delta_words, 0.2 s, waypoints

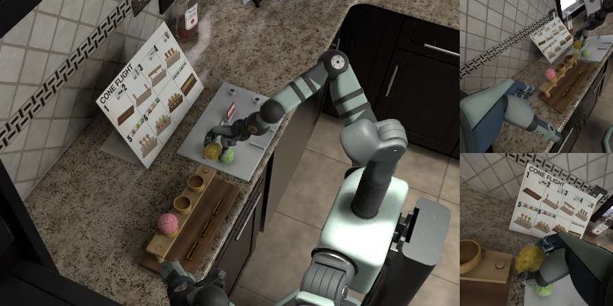R -23 1362 1055, -32 91 -26, -64 -1 76, 50, tips 13 8 105, 18 70 106, 3 71 105, -11 65 102. L -78 1247 577, 29 91 29, 71 0 -70, 81, tips 13 10 103, 18 -89 104, 3 -90 105, -11 -90 102. Base. Camera 1506, 2 79 61, 100 -2 0

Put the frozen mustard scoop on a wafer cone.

R left 23 up 19 near 44 ccw 4 close 15t500507500i500495500m500498500r500500500 L right 0 B500500500
